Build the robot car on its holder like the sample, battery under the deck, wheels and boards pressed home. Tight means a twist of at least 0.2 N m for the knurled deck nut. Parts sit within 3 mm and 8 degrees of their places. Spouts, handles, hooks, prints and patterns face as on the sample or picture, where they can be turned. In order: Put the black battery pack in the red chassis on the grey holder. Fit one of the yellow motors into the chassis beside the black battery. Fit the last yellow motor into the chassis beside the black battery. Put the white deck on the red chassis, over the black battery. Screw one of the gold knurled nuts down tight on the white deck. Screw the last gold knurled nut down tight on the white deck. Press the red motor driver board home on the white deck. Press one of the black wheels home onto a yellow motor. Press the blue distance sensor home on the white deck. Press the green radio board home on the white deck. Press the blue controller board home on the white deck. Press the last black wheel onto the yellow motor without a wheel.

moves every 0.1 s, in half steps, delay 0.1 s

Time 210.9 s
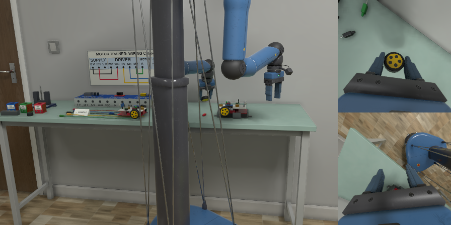C514 R624583630501600502423502437060e565537576 L554603742497593538599497516053e501538663

L530488449466516495500
L530488449464516495500
L530490447465516497500
L528490447465516497500
L528488447465516499500
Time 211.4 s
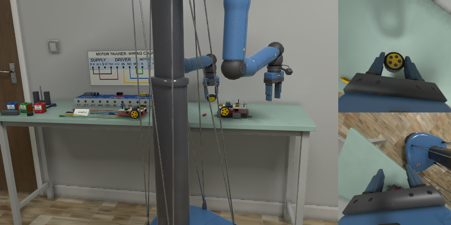C514 R624583630501600502423502437060e565537576 L563600726505600503600495499053e505538667

L528490447465516499500
L528490447465516501500
L526490448466516503500
L526492449466516503500
L525492452468516503500
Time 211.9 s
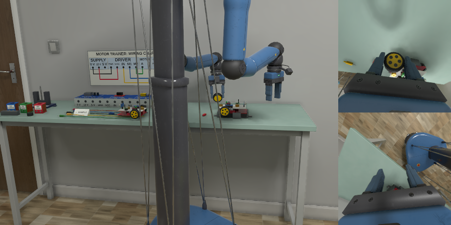C514 R624583630501600502423502437060e565537576 L570598713502596473599495487053e510537673

L520494459472512504500
L516498468478510505500
L510504478484506503500
L505506487492504502500
hold
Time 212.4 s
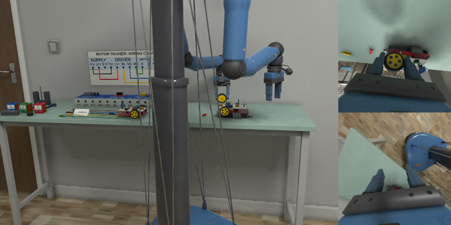C514 R624583630501600502423502437060e565537576 L574597704495589454597494478053e518535678

hold
L500500500
hold
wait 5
L504510499497500503500
L510524500493500506500
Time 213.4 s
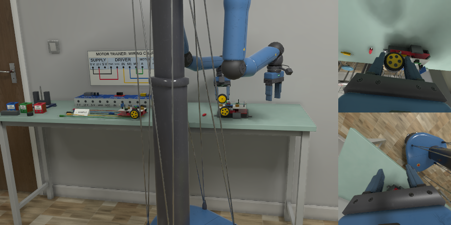C514 R624583630501600502423502437060e565537576 L574598704494588454597495478053e519534679

L521538504491498508500
R500500500 L526546507492498510500
L521538502
L511524496498500502500
L502510489
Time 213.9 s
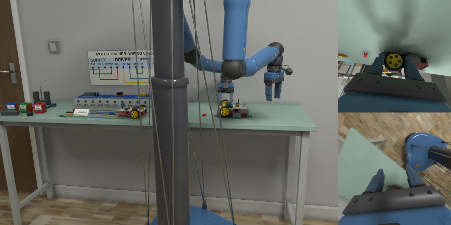C514 R624583630501600501423502437060e565537576 L579607704489585448598500479053e528530686

L497500486
L495500485
L497500484
L496500480
L496500472
